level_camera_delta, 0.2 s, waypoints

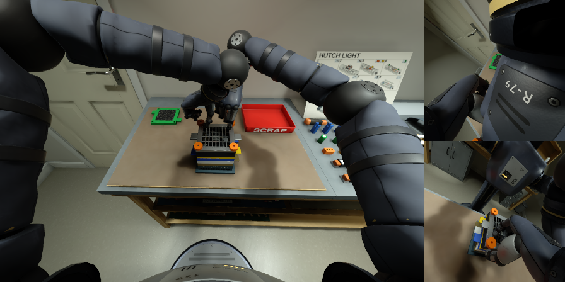R 65 312 370, 0 100 0, -28 -1 -96, 22, tips 16 21 124, 15 72 125, 6 44 72, -10 41 63, -21 39 57. L -37 312 373, 0 100 0, 80 0 -60, 21, tips 14 -22 124, 15 -72 125, 6 -44 72, -10 -39 62, -21 -39 57. Base. Head 0 48. Camera 466, 0 74 67, 100 0 0

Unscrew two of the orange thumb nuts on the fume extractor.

R500500500500542500499t500500500i500500500m500499502r500500502l500500502 L500500500500542500501t501501501i500500500m500500502r500500501l500500502 B500500500
